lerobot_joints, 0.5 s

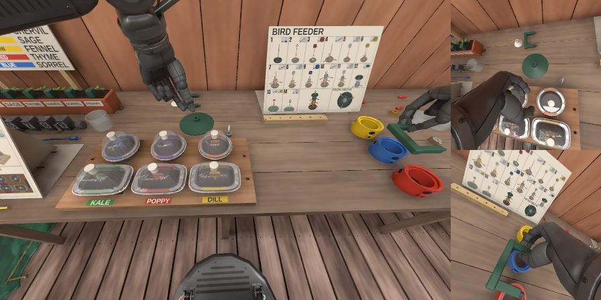R joints 125 92 -88 100 90 -78 16, 455 -510 134, 2 11 -99, 99 -11 1, 9, tips 15 36 123, 23 60 125, 6 60 124, -10 43 56, -22 42 51. L joints 135 30 -97 96 105 -90 101, 494 70 182, -25 -36 -90, -79 -47 40, 32, tips 15 -23 124, 23 -70 125, 6 -71 125, -10 -41 66, -22 -39 60. Torso joints 163. Base. Camera 174 -6 396, 63 -3 -77, -4 -100 1
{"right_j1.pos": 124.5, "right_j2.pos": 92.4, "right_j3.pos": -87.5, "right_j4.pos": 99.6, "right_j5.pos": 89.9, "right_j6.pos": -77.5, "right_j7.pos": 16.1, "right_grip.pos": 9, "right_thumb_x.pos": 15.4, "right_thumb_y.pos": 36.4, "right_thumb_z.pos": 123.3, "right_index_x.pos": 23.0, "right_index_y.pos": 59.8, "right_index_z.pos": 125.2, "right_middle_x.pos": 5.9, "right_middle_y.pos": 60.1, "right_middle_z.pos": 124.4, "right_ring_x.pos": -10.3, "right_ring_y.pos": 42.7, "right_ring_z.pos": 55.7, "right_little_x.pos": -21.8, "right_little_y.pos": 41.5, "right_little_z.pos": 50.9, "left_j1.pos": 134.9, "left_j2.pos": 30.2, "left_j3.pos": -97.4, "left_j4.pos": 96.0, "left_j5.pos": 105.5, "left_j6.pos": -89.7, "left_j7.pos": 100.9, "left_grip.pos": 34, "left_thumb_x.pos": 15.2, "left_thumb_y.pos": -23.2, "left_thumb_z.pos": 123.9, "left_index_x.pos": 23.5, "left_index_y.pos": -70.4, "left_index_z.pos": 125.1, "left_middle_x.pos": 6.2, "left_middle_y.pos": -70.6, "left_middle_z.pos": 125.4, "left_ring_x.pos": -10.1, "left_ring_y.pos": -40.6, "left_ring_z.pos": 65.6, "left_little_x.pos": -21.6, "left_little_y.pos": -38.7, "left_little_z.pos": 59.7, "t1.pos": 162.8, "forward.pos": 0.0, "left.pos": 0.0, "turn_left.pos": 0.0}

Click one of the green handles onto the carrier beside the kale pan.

{"right_j1.pos": 123.9, "right_j2.pos": 82.6, "right_j3.pos": -85.1, "right_j4.pos": 111.1, "right_j5.pos": 87.3, "right_j6.pos": -77.8, "right_j7.pos": 43.4, "right_grip.pos": 0, "right_thumb_x.pos": 17.6, "right_thumb_y.pos": 57.4, "right_thumb_z.pos": 115.0, "right_index_x.pos": 21.7, "right_index_y.pos": 48.5, "right_index_z.pos": 121.1, "right_middle_x.pos": 5.5, "right_middle_y.pos": 50.6, "right_middle_z.pos": 120.3, "right_ring_x.pos": -10.6, "right_ring_y.pos": 42.2, "right_ring_z.pos": 56.1, "right_little_x.pos": -21.4, "right_little_y.pos": 41.5, "right_little_z.pos": 50.9, "left_j1.pos": 131.8, "left_j2.pos": 24.0, "left_j3.pos": -95.0, "left_j4.pos": 82.8, "left_j5.pos": 117.6, "left_j6.pos": -90.5, "left_j7.pos": 111.4, "left_grip.pos": 33, "left_thumb_x.pos": 14.5, "left_thumb_y.pos": -24.0, "left_thumb_z.pos": 123.9, "left_index_x.pos": 23.5, "left_index_y.pos": -70.4, "left_index_z.pos": 125.1, "left_middle_x.pos": 6.1, "left_middle_y.pos": -70.6, "left_middle_z.pos": 125.3, "left_ring_x.pos": -10.1, "left_ring_y.pos": -40.7, "left_ring_z.pos": 65.7, "left_little_x.pos": -21.4, "left_little_y.pos": -38.7, "left_little_z.pos": 59.8, "t1.pos": 162.8, "forward.pos": 0.0, "left.pos": 0.0, "turn_left.pos": 0.0}
